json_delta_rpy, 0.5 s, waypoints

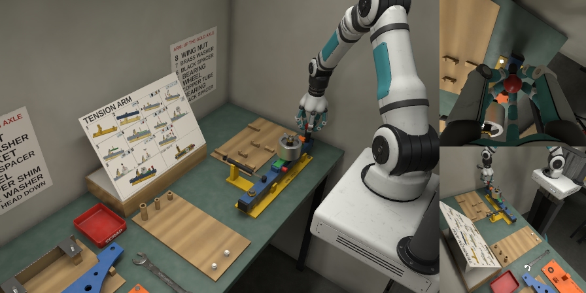R 443 -362 136, 0 0 -100, -89 46 0, 31, tips 0 -25 146, 24 -8 146, 14 19 146, -13 18 147, -22 -8 147. Base. Camera -17 802 953, 49 -62 -61, -78 -63 2

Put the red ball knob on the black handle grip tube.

{"arm": {"position": {"x": 0.0, "y": -0.2, "z": -1.2}, "rotation": {"roll": 0.0, "pitch": 0.0, "yaw": 0.4}, "grip": 0.29, "thumb": {"thumb_x": 0.0, "thumb_y": -5.5, "thumb_z": 0.3}, "index": {"index_x": 4.8, "index_y": -1.7, "index_z": 0.3}, "middle": {"middle_x": 4.4, "middle_y": 6.5, "middle_z": -0.5}, "ring": {"ring_x": -5.1, "ring_y": 6.8, "ring_z": -0.8}, "little": {"little_x": -7.1, "little_y": -2.0, "little_z": -0.2}}, "base": {"forward": -0.1, "left": 0.0, "turn_left": 0.0}}
